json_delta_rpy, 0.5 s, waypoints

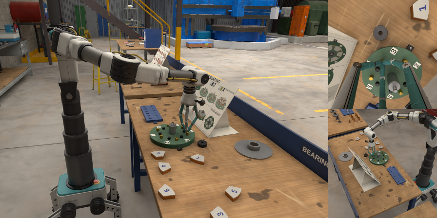R 573 -378 876, 0 0 -100, -100 3 0, 0, tips 0 -4 200, 5 4 200, -6 4 200. Base. Camera 124 -1410 1434, 28 89 -37, 96 -29 1

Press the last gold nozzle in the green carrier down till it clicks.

{"arm": {"position": {"x": -1.9, "y": 0.6, "z": -15.9}, "rotation": {"roll": 0.0, "pitch": 0.2, "yaw": 0.3}, "thumb": {"thumb_x": 0.0, "thumb_y": 9.8, "thumb_z": -3.8}, "index": {"index_x": -10.9, "index_y": -7.1, "index_z": -4.8}, "middle": {"middle_x": 9.4, "middle_y": -5.9, "middle_z": -4.4}}, "base": {"forward": -0.1, "left": -0.3, "turn_left": 0.0}}
